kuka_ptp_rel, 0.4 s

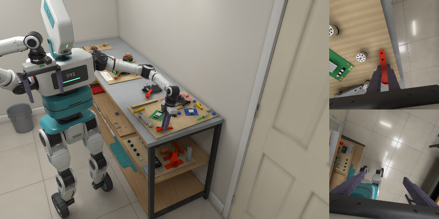R joints 155 42 -113 106 -39 102 -121, 318 -194 403, 0 0 -100, 0 -100 0, 128. L joints 60 57 -59 74 -96 92 84, 495 396 31, -6 -18 -98, 95 -32 0, 17. Torso joints 395. Base. Camera 1452 -514 1020, -61 58 -54, 67 74 3

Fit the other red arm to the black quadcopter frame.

R: PTP_REL {A1 0.03, A2 0.03, A3 0.01, A4 0.06, A5 0.01, A6 -0.01, A7 0.03}
L: PTP_REL {A1 -0.47, A2 0.97, A3 4.89, A4 2.59, A5 -0.67, A6 4.75, A7 0.64}
L: GRIP(0.0)
